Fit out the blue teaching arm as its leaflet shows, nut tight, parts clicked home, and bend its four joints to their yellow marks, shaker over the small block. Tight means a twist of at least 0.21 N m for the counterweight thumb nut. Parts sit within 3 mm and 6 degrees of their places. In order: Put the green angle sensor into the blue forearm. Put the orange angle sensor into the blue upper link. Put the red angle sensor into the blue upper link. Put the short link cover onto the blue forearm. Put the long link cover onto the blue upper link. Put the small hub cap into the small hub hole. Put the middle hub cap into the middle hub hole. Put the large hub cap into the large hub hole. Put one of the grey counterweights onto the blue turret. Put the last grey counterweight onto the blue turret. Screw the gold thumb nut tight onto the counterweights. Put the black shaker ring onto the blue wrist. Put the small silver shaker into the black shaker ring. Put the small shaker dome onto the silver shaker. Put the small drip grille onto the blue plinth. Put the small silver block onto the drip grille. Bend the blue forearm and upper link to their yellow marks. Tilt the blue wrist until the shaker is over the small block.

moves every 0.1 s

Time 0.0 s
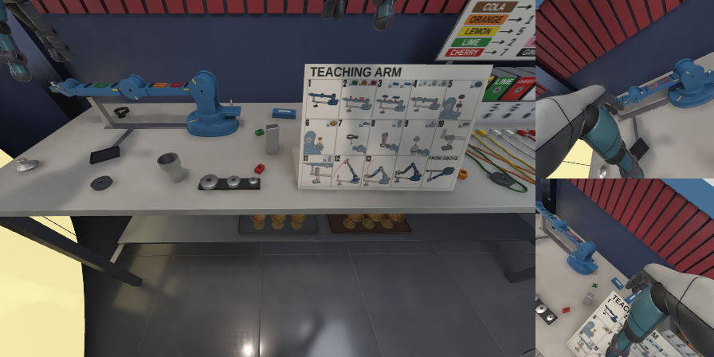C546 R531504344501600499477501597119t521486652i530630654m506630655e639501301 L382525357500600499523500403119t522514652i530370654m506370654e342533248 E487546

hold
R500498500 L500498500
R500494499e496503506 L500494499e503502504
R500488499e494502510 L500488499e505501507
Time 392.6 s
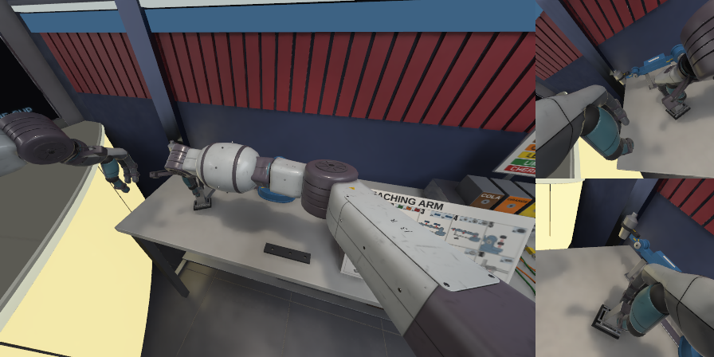C538 R420634395503600499477501597019t521538653i529577654m506578654e533570328 L380598364501600500513499401028t521466653i530417654m505418654e326541237 E503539

R500503499
R500503500
R500502500
R498501499
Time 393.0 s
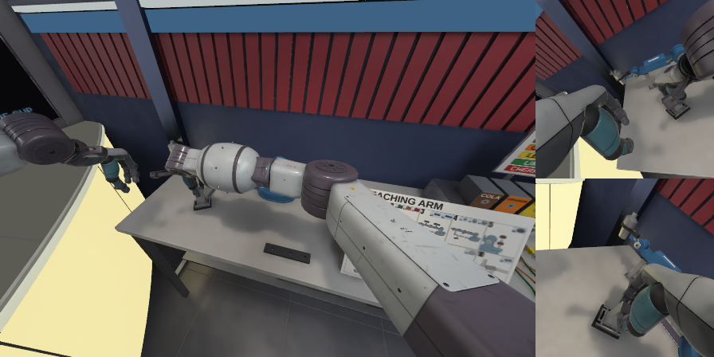C538 R420634395503600499477501597019t521538653i529577654m506578654e533570328 L380598364501600500513499401028t521466653i530417654m505418654e326541237 E503539

hold
R499502500
hold
R500503500
hold
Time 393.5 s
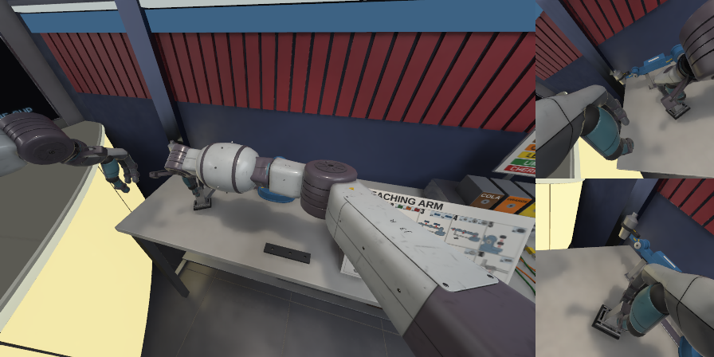C538 R420634395503600499477501597019t521538653i529577654m506578654e533570328 L380598364501600500513499401028t521466653i530417654m505418654e326541237 E503539

R499502499
R498501500
hold
R498500501
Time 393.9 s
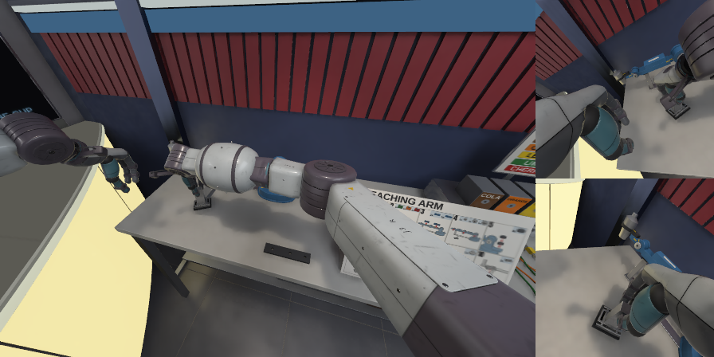C538 R419634395503600499477502597019t521538653i529577654m506578654e532570328 L380598364501600500513499401028t521466653i530417654m505418654e326541237 E503539

R499499501
R499500501
R500499501
R501499501
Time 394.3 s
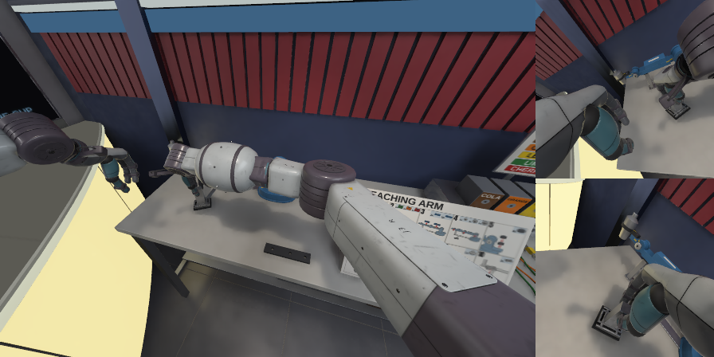C538 R419633395503600499477502597019t521538653i529577654m506578654e532570328 L380598364501600500513499401028t521466653i530417654m505418654e326541237 E503539

R502500501
R501501501
R500502500
R500503500
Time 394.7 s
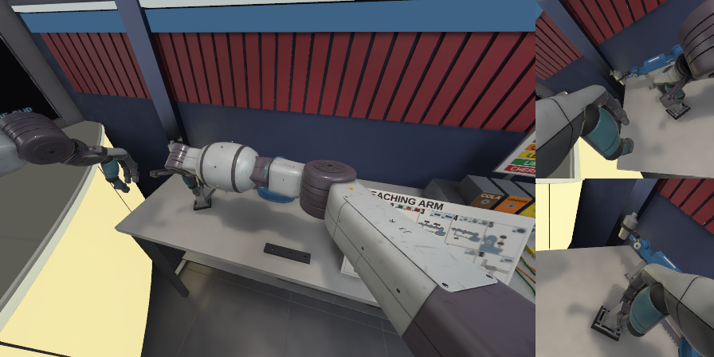C538 R419634396503600499477502597019t521538653i529577654m506578654e532570328 L380598364501600500513499401028t521466653i530417654m505418654e326541237 E503539

R500503500
R499503500
R500502500
R501501500
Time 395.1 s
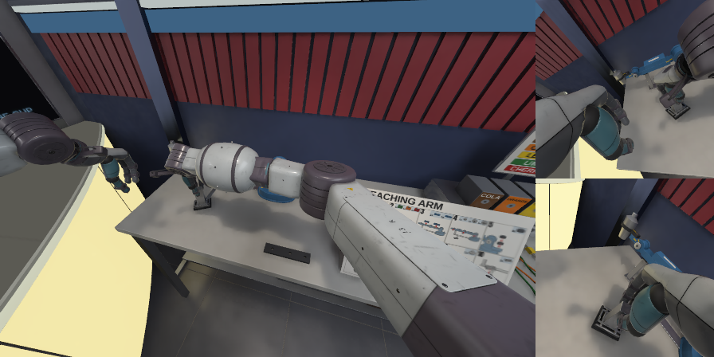C538 R419634396503600499477502597019t521538653i529577654m506578654e532570328 L380598364501600500513499401028t521466653i530417654m505418654e326541237 E503539

R502501501
R502500501
hold
R502500500
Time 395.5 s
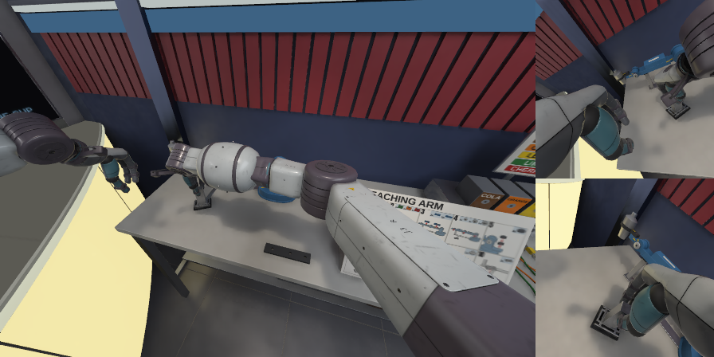C538 R420634396503600499477502597019t521538653i529577654m506578654e533570328 L380598364501600500513499401028t521466653i530417654m505418654e326541237 E503539

R502499499
R502499499
R501501499
hold
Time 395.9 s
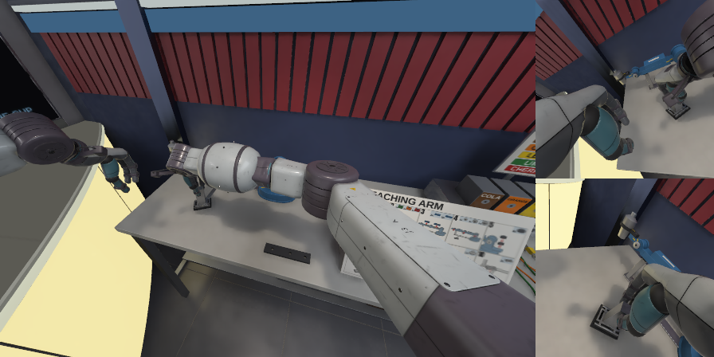C538 R420634395503600499477501597019t521538653i529577654m506578654e534570328 L380598364501600500513499401028t521466653i530417654m505418654e326541237 E503539

R500502500
R500503500
hold
R501502501
R501501500
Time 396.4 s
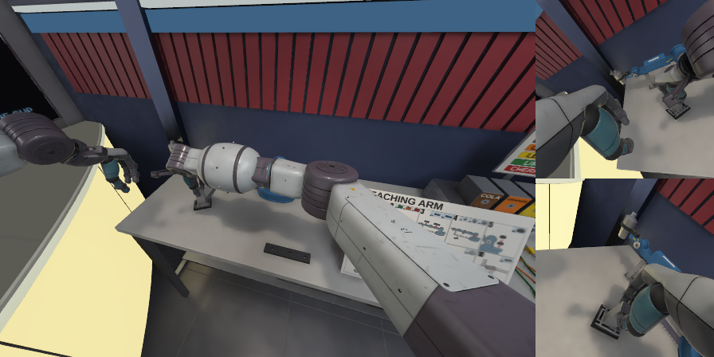C538 R420634396503600499477501597019t521538653i529577654m506578654e533570329 L380598364501600500513499401028t521466653i530417654m505418654e326541237 E503539

R502500499
hold
R500499499
R499500499
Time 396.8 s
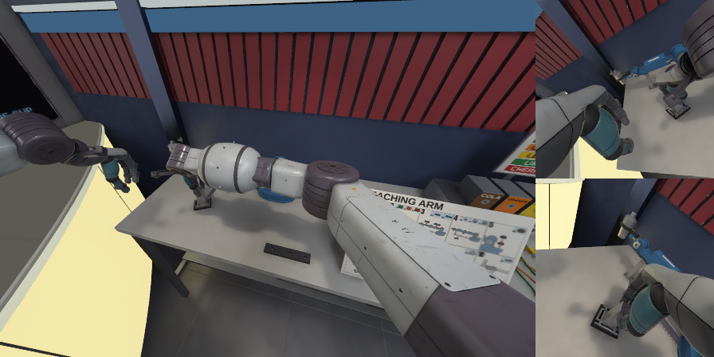C538 R421633395503600499477501597019t521538653i529577654m506578654e534570328 L380598364501600500513499401028t521466653i530417654m505418654e326541237 E503539

R499500498
R499498498
R499499498
R499501499
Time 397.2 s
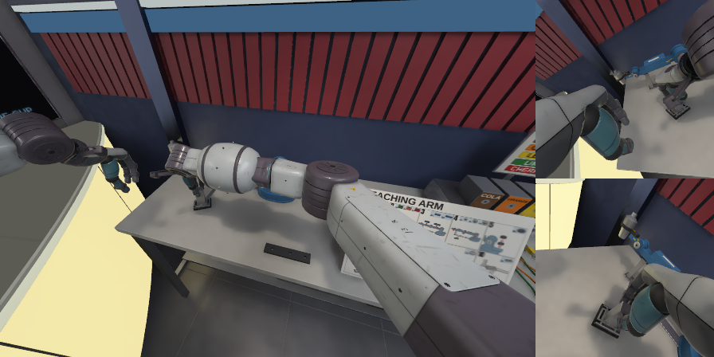C538 R420633394503600499477501597019t521538653i529577654m506578654e534570328 L380598364501600500513499401028t521466653i530417654m505418654e326541237 E503539

R500502500
R500503500
R500503499
R501503499
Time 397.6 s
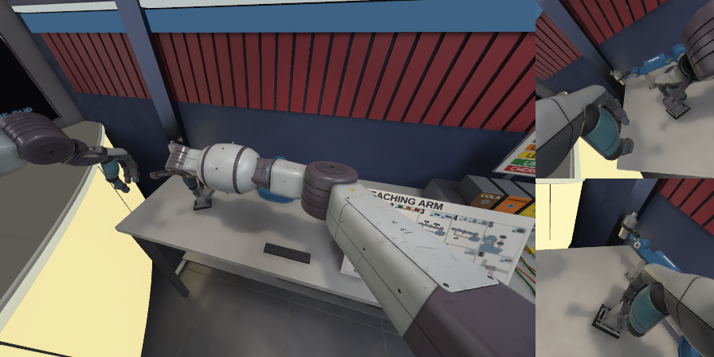C538 R420634395503600499477501597019t521538653i529577654m506578654e533571328 L380598364501600500513499401028t521466653i530417654m505418654e326541237 E503539

R501503500
R501503501
hold
hold
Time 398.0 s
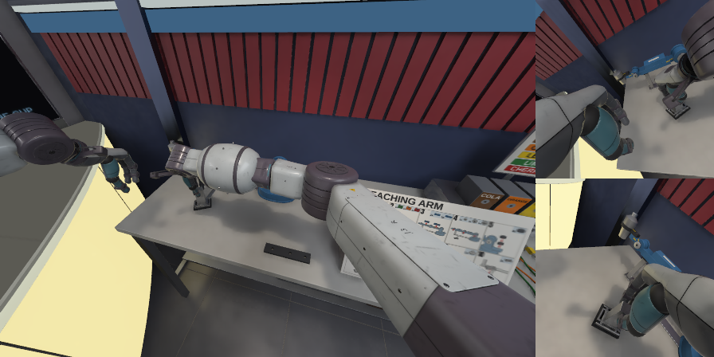C538 R420634395503600499477501597019t521538653i529577654m506578654e533571328 L380598364501600500513499401028t521466653i530417654m505418654e326541237 E503539

R501502500
R500501499
R500500500
R500501500
R500502500
hold
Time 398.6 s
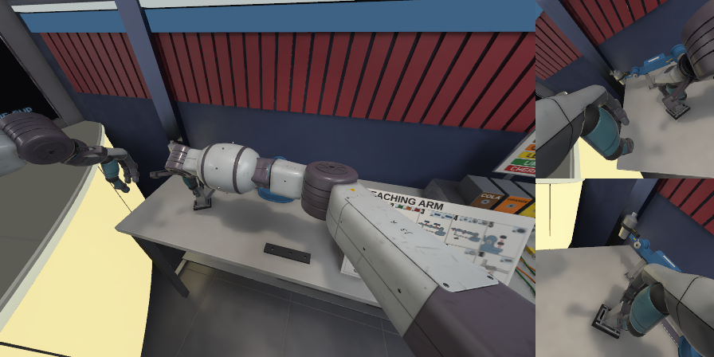C538 R420634395503600499477501597019t521538653i529577654m506578654e533571328 L380598364501600500513499401028t521466653i530417654m505418654e326541237 E503539

R500503500
hold
R499501499
hold
R499502500
R499502500
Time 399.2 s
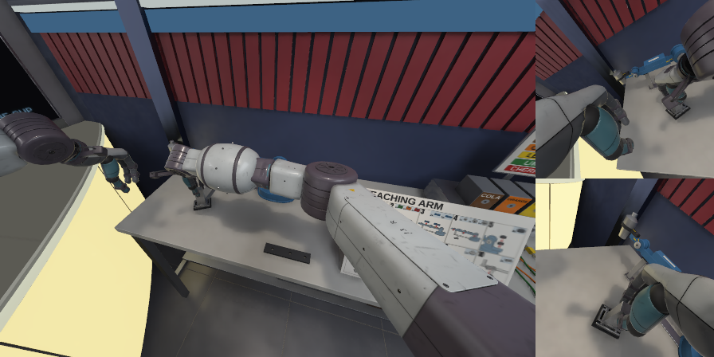C538 R420634395503600499477501597019t521538653i529577654m506578654e533571328 L380598364501600500513499401028t521466653i530417654m505418654e326541237 E503539

hold
R499503499
R498502499
R497501499
R498501500
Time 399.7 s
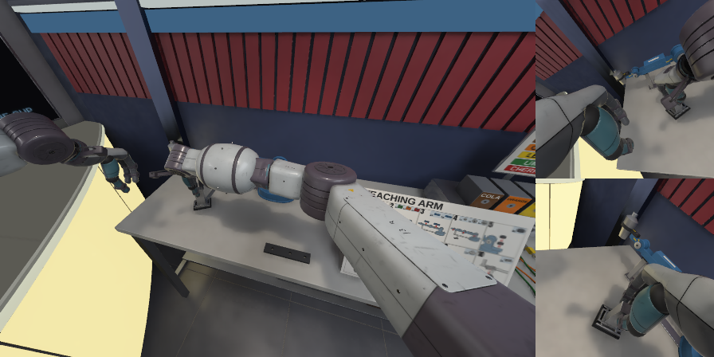C538 R419634395503600499477501597019t521538653i529577654m506578654e532571328 L380598364501600500513499401028t521466653i530417654m505418654e326541237 E503539

hold
R500502500
hold
hold
R498501499
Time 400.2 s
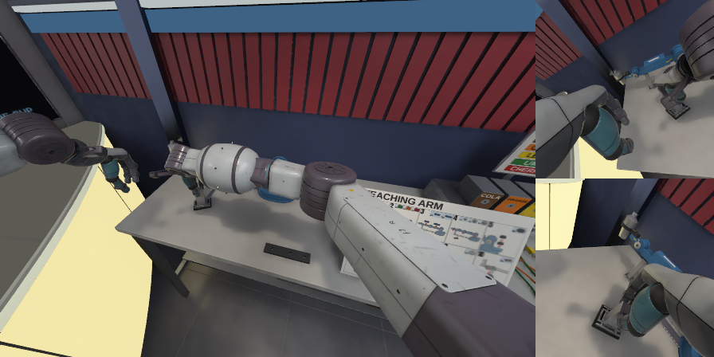C538 R419634395503600499477502597019t521538653i529577654m506578654e532571328 L380598364501600500513499401028t521466653i530417654m505418654e326541237 E503539

R496500500
hold
R498500501
R499499502
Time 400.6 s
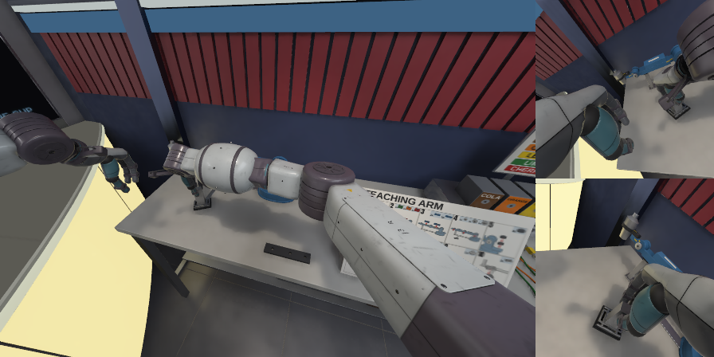C538 R419634395503600499477502597019t521538653i529577654m506578654e532571328 L380598364501600500513499401028t521466653i530417654m505418654e326541237 E503539

R500499501
R501499501
R502499502
R501500502
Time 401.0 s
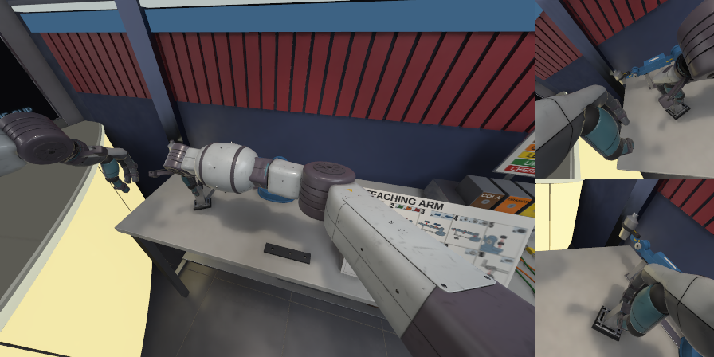C538 R419633396503600499477502597019t521538653i529577654m506578654e532571328 L380598364501600500513499401028t521466653i530417654m505418654e326541237 E503539

R500501501
R500503500
R500503500
R500503500
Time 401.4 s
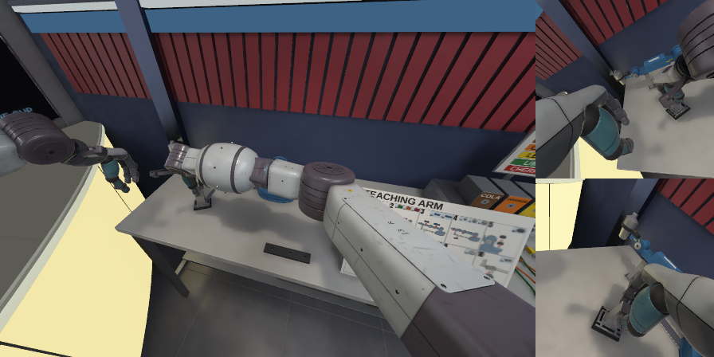C538 R419634396503600499477502597019t521538653i529577654m506578654e531571328 L380598364501600500513500401028t521466653i530417654m505418654e326541237 E503539

R500503499
R500502500
R501501502
hold
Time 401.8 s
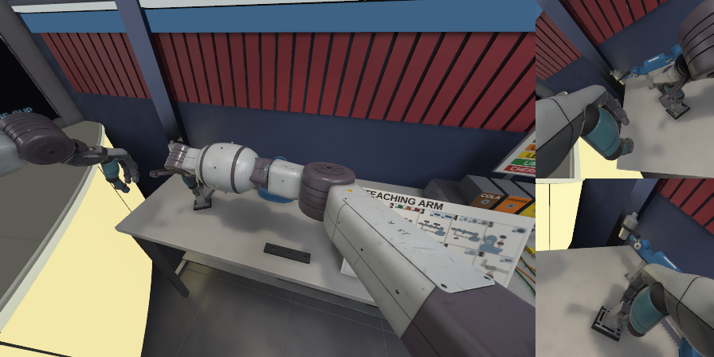C538 R419634396503600499477502597019t521538653i529577654m506578654e532571328 L380598364501600500513499401028t521466653i530417654m505418654e326541237 E503539

R501500501
R502500501
R502500501
R503499501
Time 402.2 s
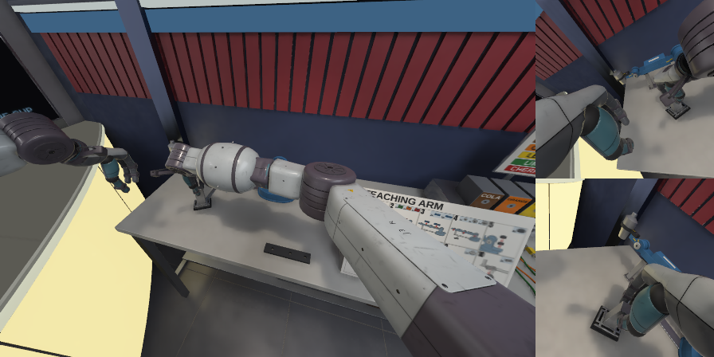C538 R420633396503600499477502597019t521538653i529577654m506578654e532571328 L380598364501600500513499401028t521466653i530417654m505418654e326541237 E503539

hold
R501501500
R499502500
hold
